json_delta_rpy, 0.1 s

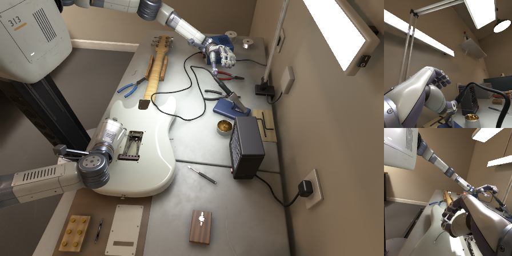R 382 -131 109, -49 49 -72, 11 86 50, 8, tips 16 34 124, 24 57 126, 6 57 125, -10 43 55, -22 42 51. L 688 247 164, 31 -90 -31, -51 12 -85, 46, tips 15 -16 125, 21 -77 125, 4 -78 125, -12 -78 121, -28 -79 109. Base. Camera 806 -482 716, -19 58 -79, 95 31 0

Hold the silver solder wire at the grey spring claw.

{"right": {"grip": 0.00}}
